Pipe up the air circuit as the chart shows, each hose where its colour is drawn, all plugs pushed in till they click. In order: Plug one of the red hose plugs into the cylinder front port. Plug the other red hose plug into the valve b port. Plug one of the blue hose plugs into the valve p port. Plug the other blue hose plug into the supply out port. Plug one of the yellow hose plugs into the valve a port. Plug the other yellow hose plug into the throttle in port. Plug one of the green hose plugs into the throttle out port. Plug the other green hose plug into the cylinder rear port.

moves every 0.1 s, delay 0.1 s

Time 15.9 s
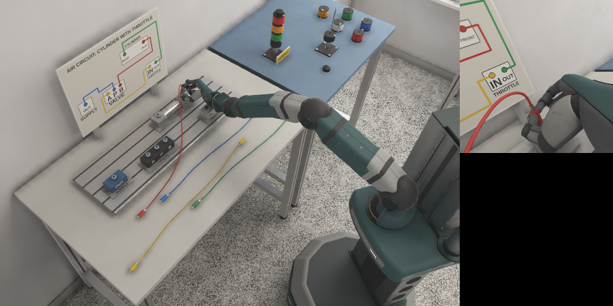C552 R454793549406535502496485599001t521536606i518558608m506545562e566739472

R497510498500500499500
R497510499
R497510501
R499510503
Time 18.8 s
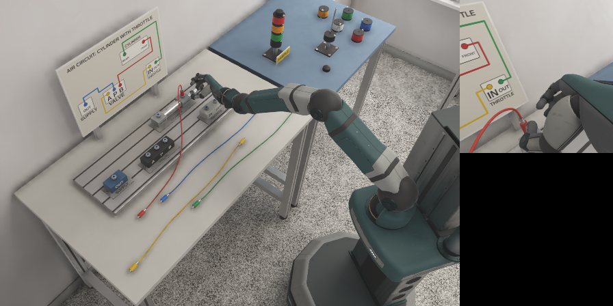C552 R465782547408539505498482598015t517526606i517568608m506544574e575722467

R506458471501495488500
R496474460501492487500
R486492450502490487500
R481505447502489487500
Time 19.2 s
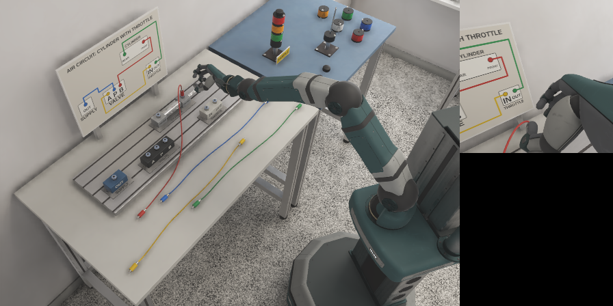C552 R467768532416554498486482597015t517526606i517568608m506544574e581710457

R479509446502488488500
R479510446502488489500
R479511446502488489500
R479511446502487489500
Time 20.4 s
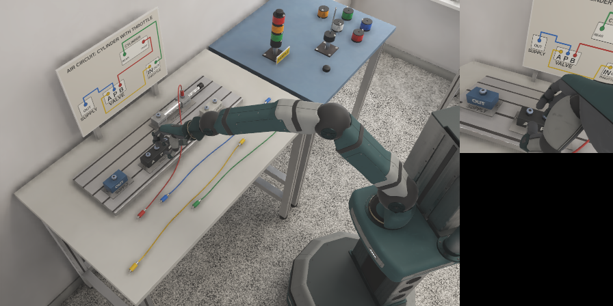C552 R444782465460588472430490570015t517526606i517568608m506544574e568713439

R480512446504486491500
R483516452504487492500
R485521460503489494500
R489528470502493496500
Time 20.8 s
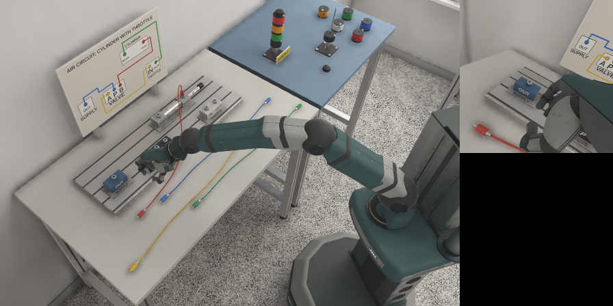C552 R436788443479594472416497554015t517526606i517568608m506544574e559722433

R492534479501495497500
R496532488501497499500
R499526495
R500514499
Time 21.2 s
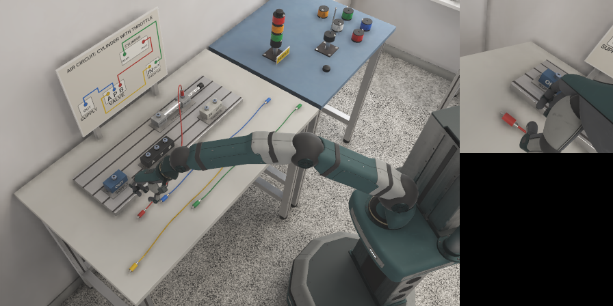C552 R433802434486595473411500546015t517526606i517568608m506544574e553731430

hold
hold
hold
hold
R497503494500499500500
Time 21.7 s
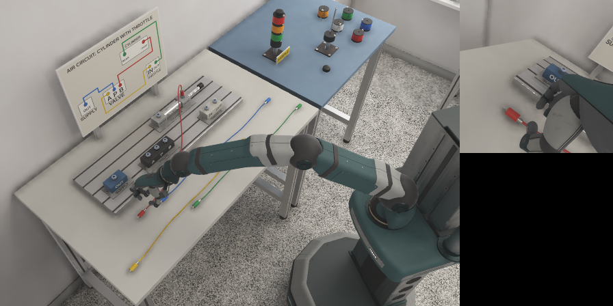C552 R433805433486595473411500546015t517526606i517568608m506544574e552732430

R494507488500498500500
R493510486500498500500
R494512487500498500500t500505500i500495500
R496512491
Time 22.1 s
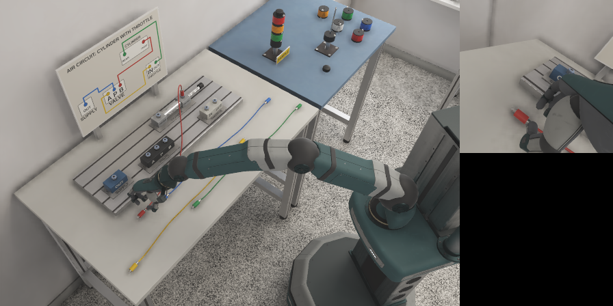C552 R431808429486595472410500544015t517526606i517568608m506544574e551735428

R498512495t501504500i501495500
R499508498i501495500
Rt501501500i501495500
Rt500502500i500495500
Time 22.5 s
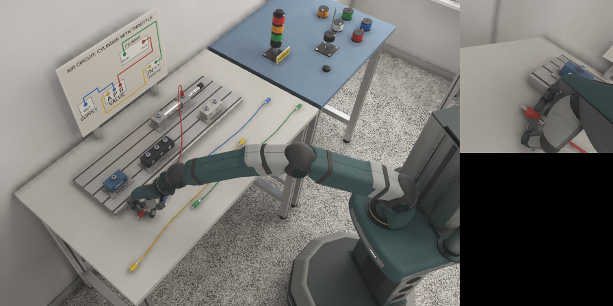C552 R430813427487595472410500543007t518531606i518561608m506544574e549739427

R500500500t499503500i500495500
Rt500504500i501495500
Rt501507496i502493495m500500499
Rt502515491i503486490m500500497
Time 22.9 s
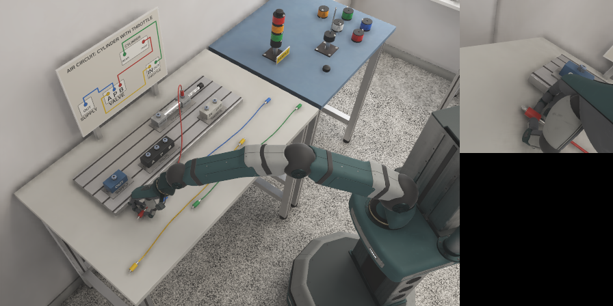C552 R430813427487595472410500543003t518533607i519557609m506544574e549739427

Rt503521486i504481484
Rt503520488i504482487m500500497
Rt503521488i504479486m500500497
R500494500501498500500m500500497
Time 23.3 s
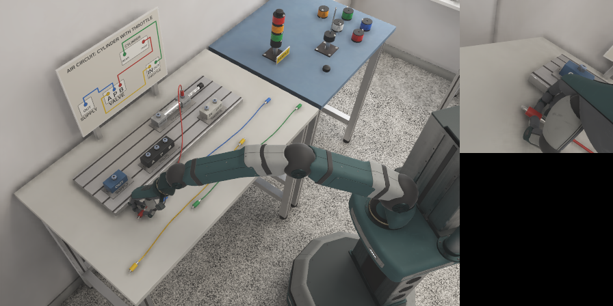C552 R430813427487595472410500543001t518535605i519557607m506544571e549739427

R500484500503496502500m500500497
R501473504507492504500
R503466511513488505500t503521487m500500497
R504466518517485506500
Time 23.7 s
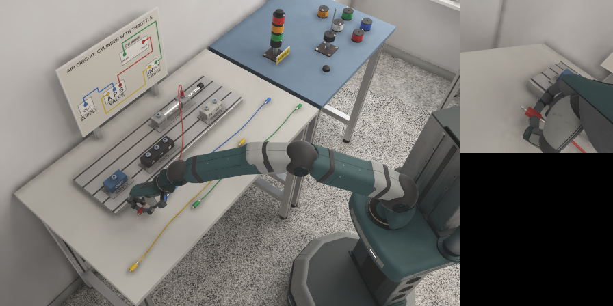C552 R430807427485596477407495537000t518535606i519556608m507544567e551735427

R506471523520484507500m500500497
R506477526521484507500
R507480527522486507500
R507481529523487507500i505479484m500501499
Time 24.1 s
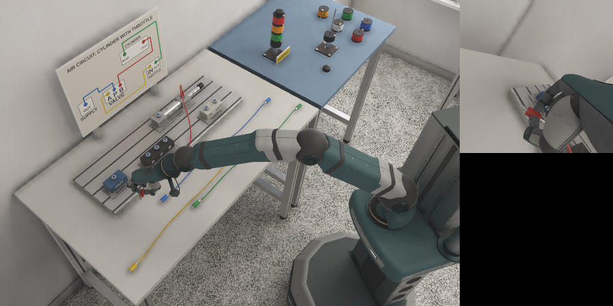C552 R432793439477597504403476507000t518535606i519556608m507544564e558723431

R508482530524487506500
R507484531524488505500
R507486532524490505500
R508487532525491505500
